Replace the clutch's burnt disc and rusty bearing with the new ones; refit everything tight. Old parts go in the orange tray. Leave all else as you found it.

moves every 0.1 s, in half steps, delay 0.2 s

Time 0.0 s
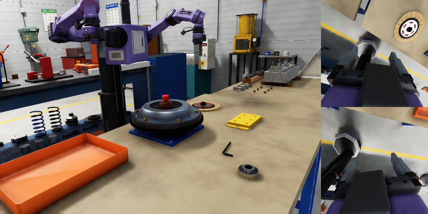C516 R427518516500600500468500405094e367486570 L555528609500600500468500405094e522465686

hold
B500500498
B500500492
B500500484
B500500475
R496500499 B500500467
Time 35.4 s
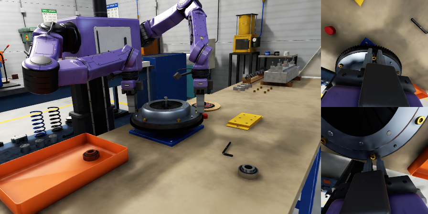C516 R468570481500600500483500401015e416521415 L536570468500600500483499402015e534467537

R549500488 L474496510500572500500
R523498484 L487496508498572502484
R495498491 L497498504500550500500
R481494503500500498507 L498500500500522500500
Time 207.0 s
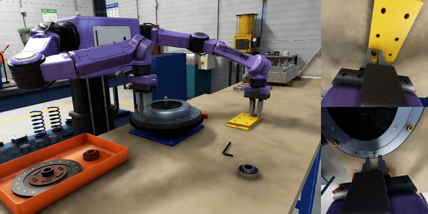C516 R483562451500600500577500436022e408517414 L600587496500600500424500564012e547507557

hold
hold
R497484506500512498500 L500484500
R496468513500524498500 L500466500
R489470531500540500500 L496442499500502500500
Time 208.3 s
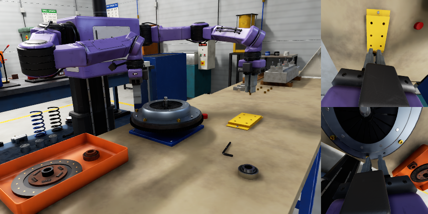C516 R474560475501600500501500400022e416509413 L590557492501600500434501575012e550494566

R496500510500512500500 L350498438500536502500e497494481
R498500502 L348502440500536502500e495494469
L348504440500538502500e492494452
L351522443502538502500e489506443
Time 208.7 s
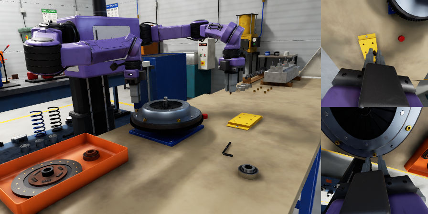C516 R472560480501600500482500402022e420508414 L561554481501600500455500589012e550491564

L363536447500536502500e488516441
L394536458500528500500e488518451
L428524472500518500500
L464510486500510500500
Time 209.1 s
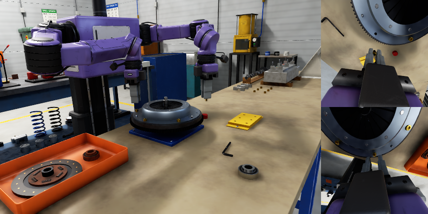C516 R472560480501600500482500402022e420508414 L537559471500600500475500597012e547492553

L485504495
hold
hold
hold
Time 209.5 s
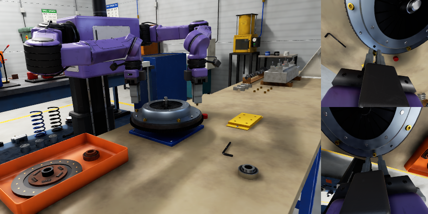C516 R472560480501600500482500402022e420508414 L532561469500600500479500598012e547493551

L500506500
L500516500
L500528500
L500536500
L500534500
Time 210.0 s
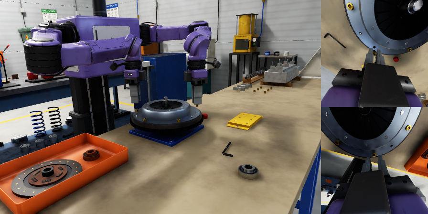C516 R472560480501600500482500402022e420508414 L532563469500600500479500598012e546494550

L500528500
L500522500
L500516500498502500500
L500512500498508500500
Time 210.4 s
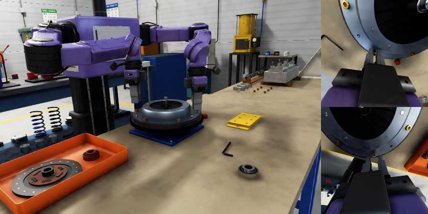C516 R472560480501600500482500402022e420508414 L532569469500600501479500598012e546496550

L498506498498522500500e500512500
L500504498500546500500
L500504498500570500500e500520502
L500504498500586500500
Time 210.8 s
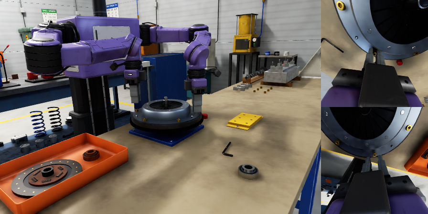C516 R472560480501600500482500402022e420508414 L532570469501600500492500600012e546498550

L500504498500590500500e499524504
L500504498500574500500
L500504498500552500500
L500504498500528500500
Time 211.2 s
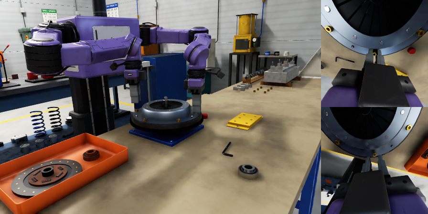C516 R472560480501600500482500402022e420508414 L532570469501600500542500591012e546501551

hold
hold
hold
L500500498
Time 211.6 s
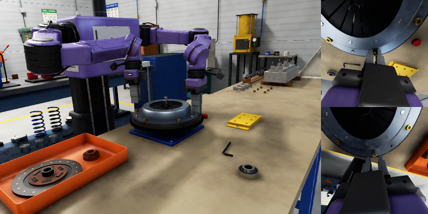C516 R472560480501600500482500402022e420508414 L532570469501600500553500585012e546502551

hold
hold
hold
L500500500
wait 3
R500504500 L500500500500500500510
R500520500 L500500500500500500503
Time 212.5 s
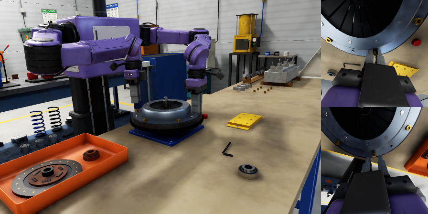C516 R472560480501600500482500402022e420508414 L532570469500600500553500585012e546502551

R500538500 L500500500500496500500
R500546500 L500502498500480500500
R500542500502500500493e493532507 L498502498500460500500
R500532500e493526505 L498502498500446502500
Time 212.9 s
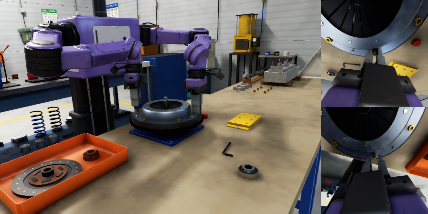C516 R472566480500600500482500402022e419511415 L532570469500600500549500587015e546501551

R498520502e493518503 L502500498500444502500
R482510509e494508501 L518500491500460500500
R467504515e488504498 L531500485500480500500
R467502503e481498495 L531500497
